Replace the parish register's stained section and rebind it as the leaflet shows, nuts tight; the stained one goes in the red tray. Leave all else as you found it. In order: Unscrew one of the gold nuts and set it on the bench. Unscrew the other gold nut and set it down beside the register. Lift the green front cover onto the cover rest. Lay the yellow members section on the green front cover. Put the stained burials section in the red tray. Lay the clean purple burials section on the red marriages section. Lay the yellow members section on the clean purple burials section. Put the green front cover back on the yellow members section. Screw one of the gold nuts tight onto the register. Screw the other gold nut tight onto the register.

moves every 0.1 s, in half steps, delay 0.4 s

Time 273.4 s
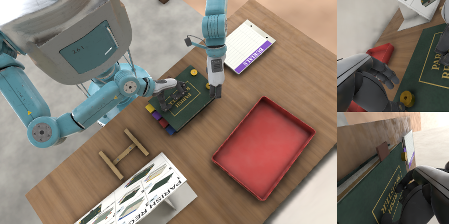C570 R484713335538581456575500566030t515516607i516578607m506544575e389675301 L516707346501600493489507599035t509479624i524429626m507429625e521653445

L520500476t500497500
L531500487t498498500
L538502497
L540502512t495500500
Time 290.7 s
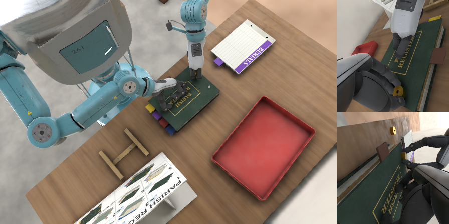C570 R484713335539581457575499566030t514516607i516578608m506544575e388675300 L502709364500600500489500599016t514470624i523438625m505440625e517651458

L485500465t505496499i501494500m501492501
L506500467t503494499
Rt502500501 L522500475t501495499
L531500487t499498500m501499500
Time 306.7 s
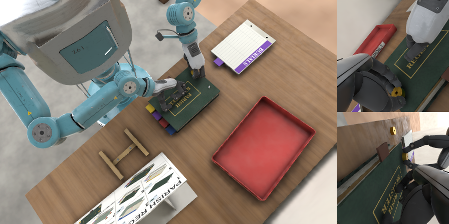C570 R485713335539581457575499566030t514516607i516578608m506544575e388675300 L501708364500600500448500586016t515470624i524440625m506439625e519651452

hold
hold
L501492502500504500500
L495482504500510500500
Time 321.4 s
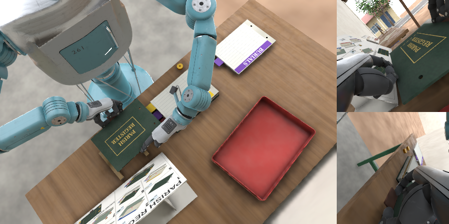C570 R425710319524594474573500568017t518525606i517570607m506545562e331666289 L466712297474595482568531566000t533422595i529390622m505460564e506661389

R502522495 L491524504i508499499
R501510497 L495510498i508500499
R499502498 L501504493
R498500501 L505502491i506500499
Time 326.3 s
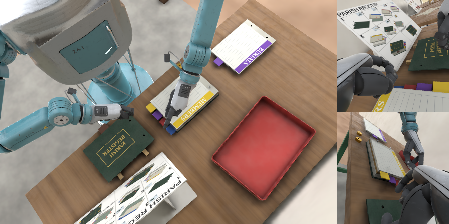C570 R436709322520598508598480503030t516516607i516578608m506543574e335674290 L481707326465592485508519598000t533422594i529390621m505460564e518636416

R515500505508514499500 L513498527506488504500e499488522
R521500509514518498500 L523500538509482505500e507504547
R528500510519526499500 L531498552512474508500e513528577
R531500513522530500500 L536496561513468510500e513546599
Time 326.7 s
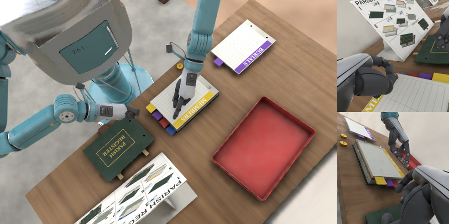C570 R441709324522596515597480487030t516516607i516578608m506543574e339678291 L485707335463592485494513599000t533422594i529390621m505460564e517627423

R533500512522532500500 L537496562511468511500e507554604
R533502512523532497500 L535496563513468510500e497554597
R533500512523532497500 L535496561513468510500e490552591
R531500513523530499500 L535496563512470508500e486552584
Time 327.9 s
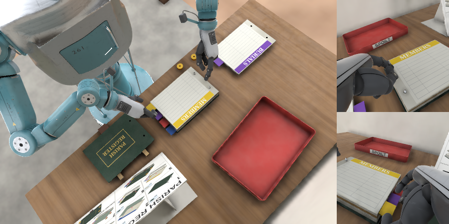C570 R460709332541583537570498428030t516516607i516578608m506543574e360695300 L505704370455587481438485577000t533422594i529390621m505460564e512649470

L500500500
hold
R500512500 L500514500
R502528499 L498530501
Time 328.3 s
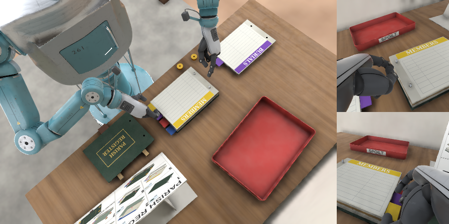C570 R461710332543582538566500425030t516516607i516578608m506543574e363697302 L506706372454587480435482574000t533422594i529390621m505460564e510651473

R504534498 L497534499
R503530501 L499530498
R501518502 L499518498
L498508501
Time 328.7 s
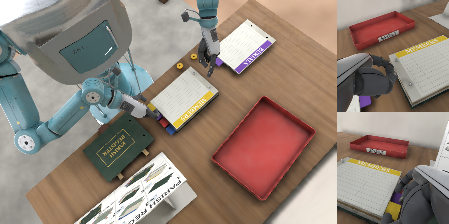C570 R462712332543582538566500425030t516516607i516578608m506543574e362697302 L506708373454587480435482574000t533422594i529390621m505460564e510651473

hold
Ri500499500 L500500500
R500502500
hold
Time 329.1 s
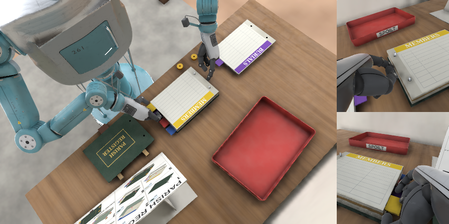C570 R462717332543582538566500425030t516516607i516578608m506543574e361700304 L506713372454587480435482574000t533422594i529390621m505460564e511651472

Rt501504500i501496500
Rt501510499i501491500
Rt502512499i502488500
R501500502t501505500i500499500
Rt500501499i500499498m500500499 L499500498
Rt500505498i501495497m500500497
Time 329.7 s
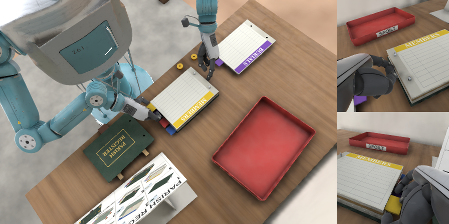C570 R462717332543582538566500425027t516518607i516576608m506543574e361700304 L506713372454587480435482574000t533422594i529390621m505460564e511651472

Rt501510496i502489495 L500500500
R502500499m500500497
Rt502514496i502488496m500500497
Rm500500497
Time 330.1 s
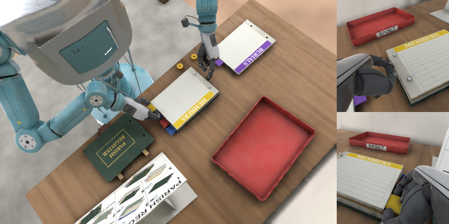C570 R462717333543582538566500425018t517524606i517570607m506544573e361700304 L506713372454587480435482574000t533422594i529390621m505460564e511651471

Ri502487496m500500497 L499500498
Rm500500497
R503502501m500500497
hold
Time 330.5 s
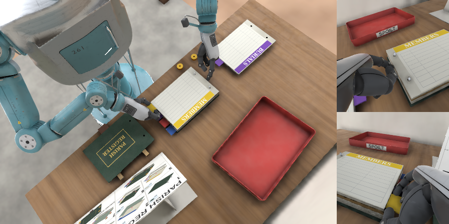C570 R462717333543582538566500425015t517525606i518568606m506544569e361700304 L506713372454587480435482574000t533422594i529390621m505460564e511651471

R503502503t502514494m500500497 L497500499
R505502507 L490500498
R504502509 L483500496
R505502511500500500500m500501499 L481502495500502500500
R505496513 L481496495
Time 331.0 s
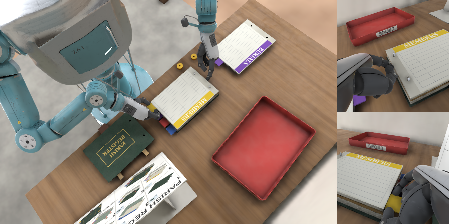C570 R462717332543582538566500425015t517525607i518567607m506544565e361700304 L506713372454587480435482574000t533422594i528390621m505460564e511651471

R506480510500500500500 L485482495i506504502
R505464507 L490466496500506500500
R505458507 L490460498i509507503
R507466506 L490466498i510507503
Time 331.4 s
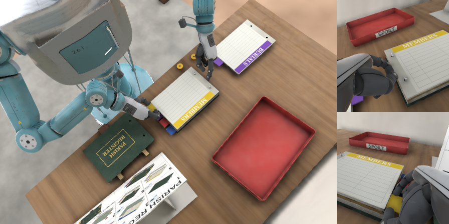C570 R462717333543582538566500425015t516526606i517567607m506544563e361700305 L504712372455587480434483573000t533422594i524387620m505460564e511651471

R506482504 L490482498i510508503
Li510509503
Li510510504
Li510512504
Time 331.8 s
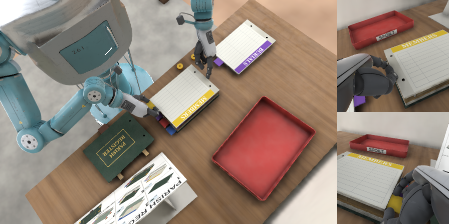C570 R462711334543582537565500424015t516526606i517567607m506545562e363699304 L503707372456587480433483572000t533422594i523385619m505460564e511651472

R498498501 L482502493i510513504
R483498490 L466502482i509513504
R463498474 L442502466i509514504
R443498457 L421500451499506503500i509515504
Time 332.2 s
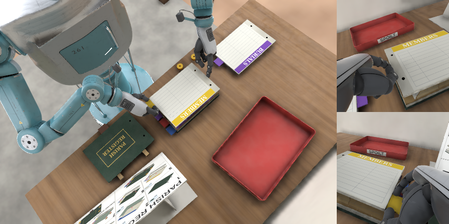C570 R462709334543582537565500424015t516526606i517567607m506545562e364698303 L503705372456587480433483572000t533422594i525384619m505460564e511651472

R428498448500496500500 L405500440i509516504
R419498443e389462479 L397500435i509515504
R417498442499496498500e385452485 L392502435498508501500i510515503
R419498441499496498500e385446494 L392502435i510514503
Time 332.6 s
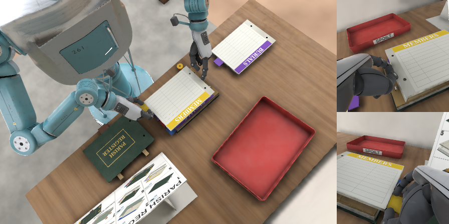C570 R456709329543582537565500424015t515526606i517567607m506545562e358697302 L497705367456588479432483571000t533422594i526387620m505460564e513648468

R419500443e389440503 L392502435497508503500i511514503
R419498443500496500500 L392500435497508503500i511512503
R418498444 L392500435i511513503
R419498443502496499500 L390500435496510502500i510513503
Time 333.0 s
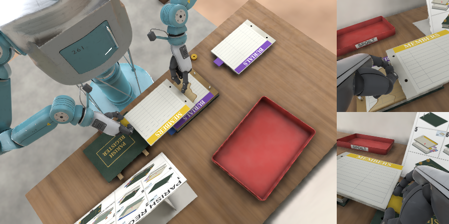C570 R438709316543582537566499425015t515526606i517568607m506545562e335690298 L479705355457588479431483570000t533422594i527391621m505460564e520641446

R420500445501494497500 L392502435i510513503
R424504448 L396504438497510503500i510512503e448510383
R439516458 L410516447e449516404
R467536477500498500500 L440536467496510502500e465530439
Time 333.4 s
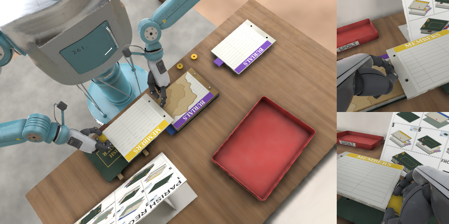C570 R419709302542583537567500426015t515526606i517567607m506545562e311675300 L460705342457588478429483569000t533422594i528391622m505460564e519639417

R491546495 L467546484i510512502e485538469
R507540506 L481538495e495532489
R510524509 L487524499e499522498
R508510508 L491510504i510511502e505510507
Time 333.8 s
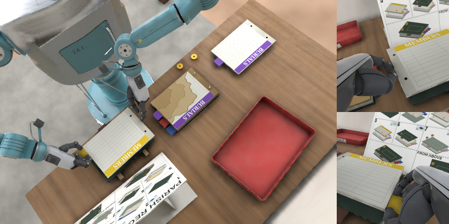C570 R403712290542582538568499427015t516526606i517567607m506545562e297659307 L444708331457588477429483568000t533422594i529391622m505460564e509641393

R506502504 L498504510e511502515
R505500502 L503500512i508510502
R504500500 L504500509i507509501
R503500501 L500500504i503505501
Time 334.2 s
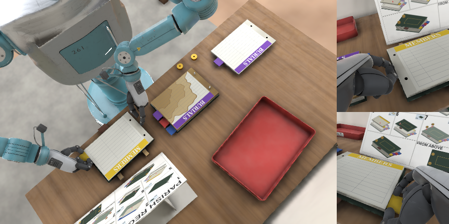C570 R402719290542583538568499427015t516526606i517567607m506545562e297660307 L443715330458588477429484568000t533422594i530391622m505460564e507647389

L496500502
Li500500501
Li499501500
Rt502508498i501492497 Li499500500
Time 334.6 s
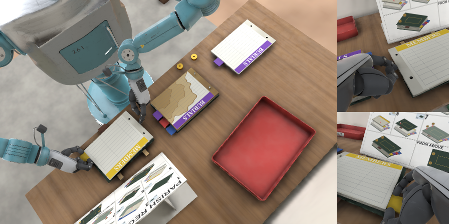C570 R402719289542582538569499427015t515526606i518568608m506545562e298661307 L444715333457587477430484570000t533422594i536399623m505460564e509647392

Rt500501500i500498500 Li498500500
Rt500499500i500501500 L500500500i499498500
Rt500498500i500502500 L500500500i499497499
Rt500497500i500502500 Li499497499
Rt500497500i500503500 Li498495498
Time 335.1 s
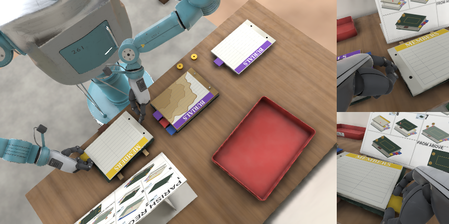C570 R402719289542582538569499427015t516526606i518568608m506545562e298661307 L444715333456587478431484571000t533422594i534398623m505460564e509647393

R500500500t498492501i499508500m500499503 Li497496499
Rt498491501i499509500m500499506 Li497497499
Rt499492500i499506499m500500507
Rt500495500i499501500m500500506
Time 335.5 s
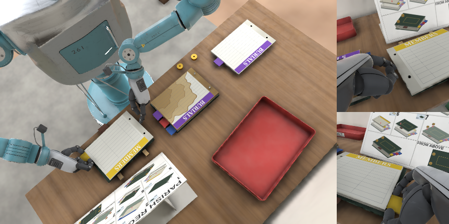C570 R402719290542582538569499427018t515524606i517570608m506545562e298661307 L444715333456587478432484572000t533422594i533395623m505460564e510647393

Rt502497499m500500506
Rt503498499i500499500
L500498500
Rt502499499m500500501 L501498502
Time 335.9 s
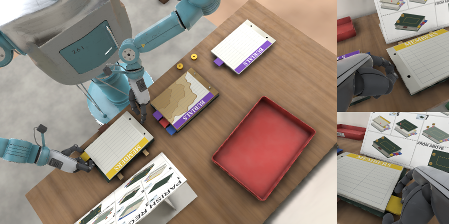C570 R402719290542582538569499427030t514516607i516578608m506544568e298661307 L444715333456587478432484572000t533422594i529391621m505460564e510647393

R499500498t501500499
L503498501
R499492498t500501499 L503490501
R497474499t499502499 L501474502
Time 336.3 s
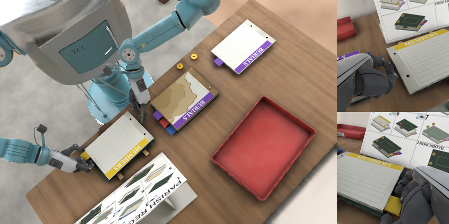C570 R402719290542582538569499427031t516514607i516577607m506544574e298661307 L444715333456587478432484572000t533422594i529390621m505460564e510647393

R503458503 L509458507
R523452512497500503500 L526452520504502498500e516454537
R548460527494500507500 L546458533507502495500e524452557
R573478539491500510500 L565476546508504492500e528466577
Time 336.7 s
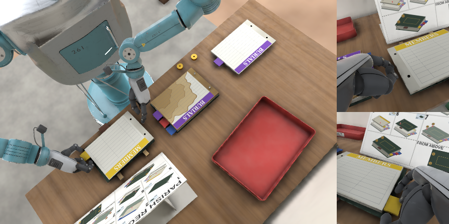C570 R402718289542582538569499427030t517515607i516577607m506544574e298660307 L444714333456587478432484572000t533422594i529390621m505460564e510646394

R587492548489502511500 L580490555510504492500e532478597
R593498552489502511500 L584496560511504491500e529486605
R594498554488502512500 L584496560513504490500e519488603
R594498554488502514500e638562468 L584498560513506490500e514492605
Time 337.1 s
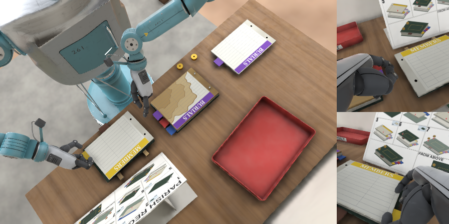C570 R407710292540584537569499427028t516517606i516577607m506544574e299661305 L449705337457588480432483572000t533422594i529390621m505460564e513638401

R594498554488502512500e645544478 L584496560511506491500e506500606
R592500554488502512500 L584496560511504491500e500510604
R592500554490502513500 L583496558511504489500
R592498554490502513500 L583498558512504488500
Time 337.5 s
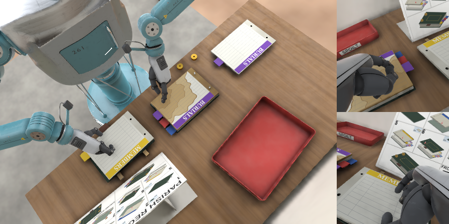C570 R425709302533590530568500427028t516517606i516577607m506544574e321679297 L467704350463592488433482572000t533422594i529390621m505460564e519635423

R592500554488502512500 L583500558513504490500e486538586
R589500552489502511500 L580498555511504491500e483540579
R575506544491502510500 L566502548510504492500e484530559
R549516529493502505500 L541514530506504493500e489516531
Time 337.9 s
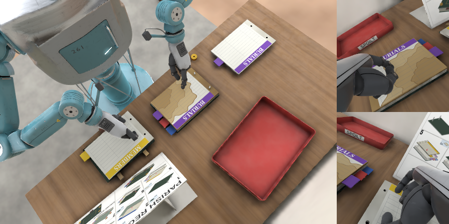C570 R445709313525594522567500426028t516517606i516577607m506544574e351686295 L485703363468595496435481573000t533422594i529390621m505460564e519637445

R523522514496500502500 L519522514
R508514503 L505514502
L500506500502500499500
hold
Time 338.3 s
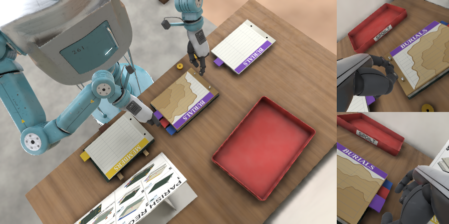C570 R463709324516597515566501425028t516517606i516577607m506544574e378686300 L501703374474597505435479573000t533422594i529390621m505460564e516644462

hold
R503518501 L499516498
R504532500 L499532498500498500500
R504536500 L499534498
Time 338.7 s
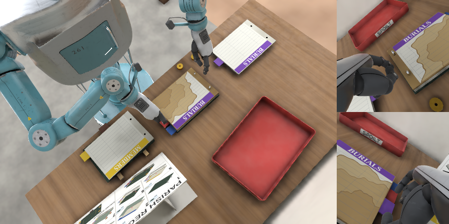C570 R466712325515598513566500425028t516517606i516577607m506544574e382687302 L504706376476597506436479574000t533422594i529390621m505460564e515645463

R503528501 L497528499
R501516502 L497516499
hold
hold
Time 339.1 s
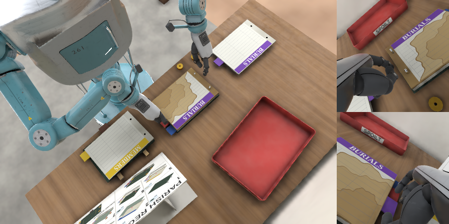C570 R467716326516598514566500425028t516517606i516577607m506544574e381688303 L504709376476597507435479573000t533422594i529390621m505460564e516645462

hold
Rt501506500i501495500
Rt501511500i501489500
Rt501507500i500496500
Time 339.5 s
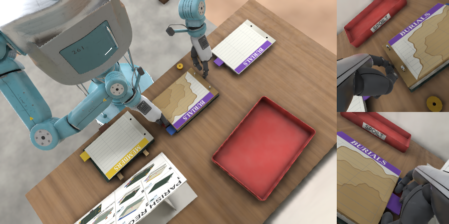C570 R467719326516598514566500425028t516517606i516577607m506544574e380690304 L503713376476597507435479573000t533422594i529390621m505460564e516646461

Rt500502499i500498499m500500499
Rt500505497i501495497m500500497
Rt501511496i502489495
Rm500500497
Rt502512496i502488496m500500497 L499500498
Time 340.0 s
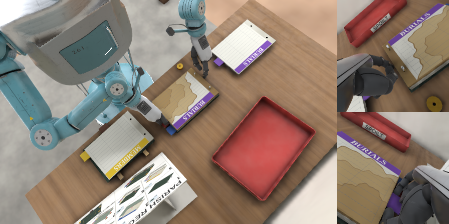C570 R467719326516598514566500425017t517525607i517570607m506544574e380690304 L503713376476597507435479573000t533422594i529390621m505460564e516646461

Rt502513496m500500497
Rm500500497
R503502501i502488496m500500497
Rm500500497 L497500499
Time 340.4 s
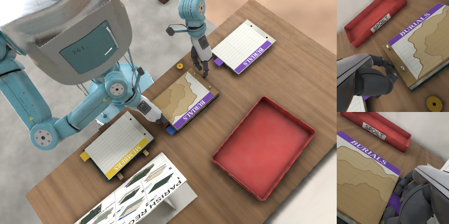C570 R467719326516598514566500425014t517527606i517568606m506544570e380690304 L503713376476597507435479573000t533422594i529390621m505460564e516646461

L495500498
R502502506t501513495m500500497e504494498 L491500495
R503502507 L486500493
R504502509 L484500492
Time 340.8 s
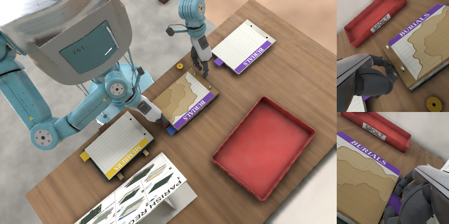C570 R467719326516598514566500425014t517527606i517568606m506544567e380690304 L503713376476597507435479573000t533422594i529390621m505460564e516646461

R504496509m500501499 L484494494
R504482509 L490482496
R503470507 L492470497i507501501
R505462507 L492464497i508501501
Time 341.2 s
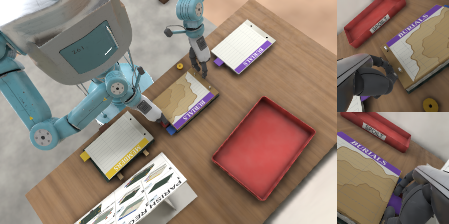C570 R467719326516598513565500424013t516528606i517568606m506544563e381689304 L502713375476597507434479573000t533422594i525390621m505460564e517645459

R505464507 L494464496
R506466508 L494468496i509502500
R505474507 L495476498i510501500
R503486507 L493488499i511501500
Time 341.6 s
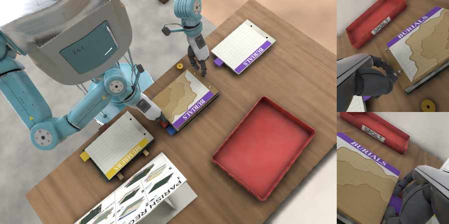C570 R467715326515598513565500424014t515528606i517568607m506545563e382688303 L501709375477597507434479572000t533422594i523389621m505460564e517644459

Li511501500
L493498494i509501500
Rt504512495 Li510501500
B503503501
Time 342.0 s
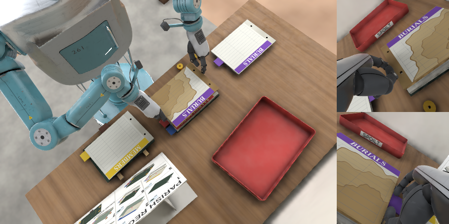C570 R467710326515598513565500424014t515528606i517568607m506545563e383686303 L501703375476597507433479571000t533422594i525390621m505460564e516643460

Li511501500 B511512505
Li511501499 B521524511
L500502496497508503500i512501499 B529533516
Li512501499 B533538518
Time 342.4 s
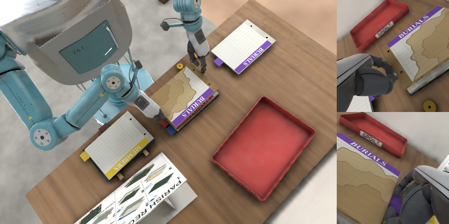C570 R467710326515598513565500424013t515528606i517568607m506545563e383686303 L501703375477597507433479571000t533422594i525390622m505460564e516643459

Li512501500 B533538517
R506496510 Li512502500 B529532515
Li512502500 B520522511
Li513502499 B509510505
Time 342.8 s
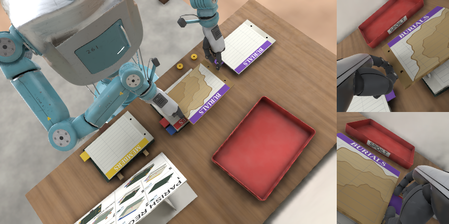C570 R485710328515598514568500427013t515528606i517568607m506545563e399686302 L517703378476597506431479569000t533422594i527390621m505460564e527643463

Li513502499
hold
hold
R508498510 Li513502500
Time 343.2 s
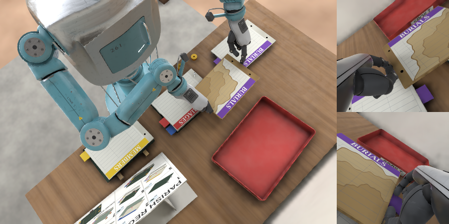C570 R506710331514598514571501429013t515528606i517568607m506545563e423686301 L536704383475597505428478566000t533422594i527390621m505460564e544643468

Li513503500
Rt505511496
hold
hold
